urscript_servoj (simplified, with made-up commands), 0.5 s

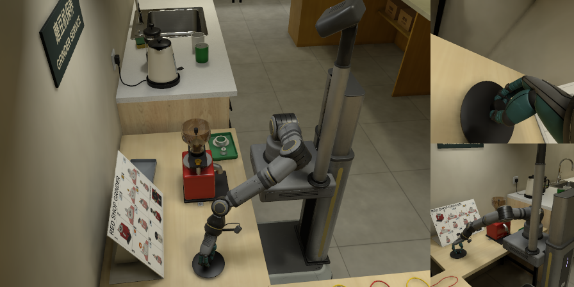R joints 89 -72 123 96 115 36 -74, 402 407 25, 0 0 -100, 65 76 0, 17, tips 13 22 104, 21 51 106, 6 53 105. Torso joints 507. Base. Camera 433 1270 1252, -6 -78 -62, -100 8 -1
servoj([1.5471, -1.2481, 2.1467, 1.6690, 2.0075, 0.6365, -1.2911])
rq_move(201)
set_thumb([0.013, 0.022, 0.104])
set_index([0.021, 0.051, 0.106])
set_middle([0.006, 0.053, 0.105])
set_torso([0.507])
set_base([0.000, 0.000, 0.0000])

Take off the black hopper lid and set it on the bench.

servoj([1.5476, -1.2481, 2.1462, 1.6680, 2.0062, 0.6369, -1.2895])
rq_move(176)
set_thumb([0.013, 0.018, 0.105])
set_index([0.021, 0.056, 0.106])
set_middle([0.006, 0.056, 0.105])
set_base([0.000, 0.000, -0.0002])
